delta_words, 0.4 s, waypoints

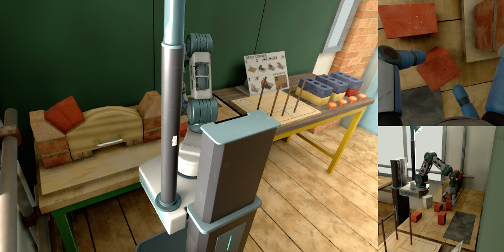R -42 677 1216, -8 97 -21, -93 0 38, 68, tips 0 -45 157, 124 0 138, 0 43 157, -123 0 139. Base. Camera 783, 4 55 84, 100 -7 0

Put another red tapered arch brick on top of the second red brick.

R down 28 tipaway 1 open 5t500498500i499500500m500504501r499500499 B500500499
